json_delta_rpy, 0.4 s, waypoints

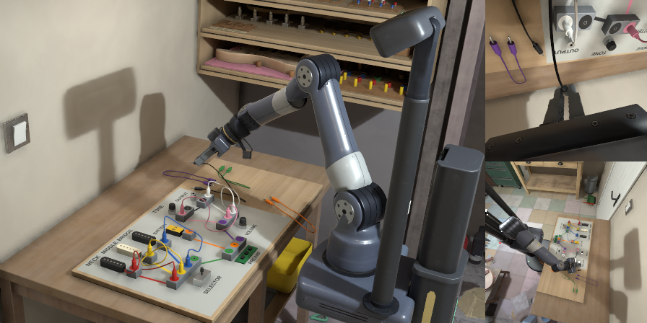R 622 -149 145, 65 27 -71, -33 94 5, 10. Base. Camera -272 1505 1035, 37 -82 -43, -90 -43 5

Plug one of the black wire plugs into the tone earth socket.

{"arm": {"position": {"x": -7.2, "y": 14.8, "z": 25.4}, "rotation": {"roll": 17.1, "pitch": 11.3, "yaw": -11.9}, "grip": 0.00}, "base": {"forward": -0.1, "left": 0.0, "turn_left": 0.0}}
